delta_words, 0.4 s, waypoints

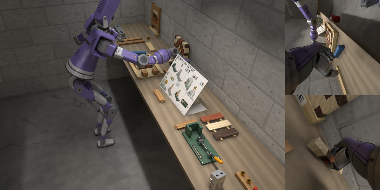R 390 1087 1823, 25 86 -44, 87 0 49, 21, tips 15 26 124, 24 62 126, 6 63 125, -10 41 57. L -210 1022 2335, 74 62 26, -33 0 94, 44, tips 15 -17 124, 24 -76 125, 6 -76 126, -10 -40 66. Base. Camera 1966, 0 59 81, 100 0 0

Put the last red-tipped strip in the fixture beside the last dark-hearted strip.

R left 36 up 66 away 8 ccw 9 close 15t501514497i499492498m499494498r500501498 L right 0 close 1t500500500i500500500r500501500 B500500500
